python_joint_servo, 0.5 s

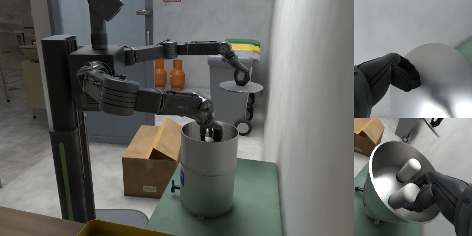R joints 106 68 -119 113 102 -39 -19, 478 -231 291, -1 -1 -100, 57 82 -1, 43, tips 12 13 105, 19 69 105, 3 68 105, -11 62 102, -23 64 92. L joints 95 39 -92 57 91 -56 2, 704 287 388, 0 0 -100, -97 26 0, 18, tips 13 -24 104, 18 -55 105, 3 -53 105, -10 -48 102, -23 -50 92. Torso joints 663. Base. Camera 346 -1241 772, 2 94 -35, 100 -1 1
right.servo_j([1.851, 1.192, -2.082, 1.966, 1.772, -0.685, -0.329])
right.gripper.move(0.043)
right.move_thumb(0.012, 0.013, 0.105)
right.move_index(0.019, 0.069, 0.105)
right.move_middle(0.003, 0.068, 0.105)
right.move_ring(-0.011, 0.062, 0.102)
right.move_little(-0.023, 0.064, 0.092)
left.servo_j([1.663, 0.689, -1.600, 0.987, 1.592, -0.983, 0.042])
left.gripper.move(0.018)
left.move_thumb(0.013, -0.024, 0.104)
left.move_index(0.018, -0.055, 0.105)
left.move_middle(0.003, -0.053, 0.105)
left.move_ring(-0.010, -0.048, 0.102)
left.move_little(-0.023, -0.050, 0.092)
torso.move(0.663)
base.move(0.000, 0.000, 0.000)

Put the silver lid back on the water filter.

right.servo_j([1.863, 1.186, -2.098, 2.187, 0.977, -0.851, 0.955])
right.gripper.move(0.029)
right.move_thumb(0.016, 0.040, 0.097)
right.move_index(0.017, 0.050, 0.102)
right.move_middle(0.003, 0.059, 0.103)
right.move_little(-0.023, 0.063, 0.092)
left.servo_j([1.664, 0.688, -1.599, 0.984, 1.592, -0.985, 0.040])
left.gripper.move(0.003)
left.move_thumb(0.015, -0.040, 0.099)
left.move_index(0.017, -0.043, 0.101)
left.move_middle(0.004, -0.049, 0.103)
